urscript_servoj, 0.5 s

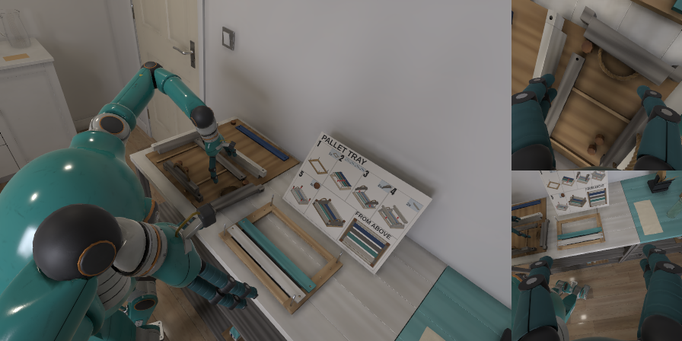R joints 118 135 -36 126 -45 87 -67, 283 -323 1258, 63 26 -73, 32 -95 -6, 126, tips 0 -75 146, 12 74 147, -12 74 147. L joints 89 91 -61 137 -101 79 -59, 428 260 935, 33 1 -94, -61 -76 -22, 120, tips 0 69 146, 12 -68 147, -12 -68 147. Torso joints 425. Base. Camera 220 -587 1683, 28 70 -66, 95 -29 10
servoj([2.0518, 2.3476, -0.6291, 2.1974, -0.7771, 1.5197, -1.1766]) # right
rq_move(0) # right
set_thumb([0.000, -0.075, 0.146]) # right
set_index([0.012, 0.074, 0.147]) # right
set_middle([-0.012, 0.074, 0.147]) # right
servoj([1.5455, 1.5848, -1.0714, 2.3919, -1.7574, 1.3724, -1.0365]) # left
rq_move(11) # left
set_thumb([0.000, 0.069, 0.146]) # left
set_index([0.012, -0.068, 0.147]) # left
set_middle([-0.012, -0.068, 0.147]) # left
set_torso([0.425])
set_base([0.000, 0.000, 0.0000])

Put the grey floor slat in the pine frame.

servoj([2.0506, 2.3468, -0.6276, 2.1974, -0.7780, 1.5206, -1.1756]) # right
servoj([1.4464, 1.7961, -1.0911, 2.2049, -1.5123, 1.3337, -1.7481]) # left
rq_move(12) # left
set_base([0.000, 0.000, 0.0001])
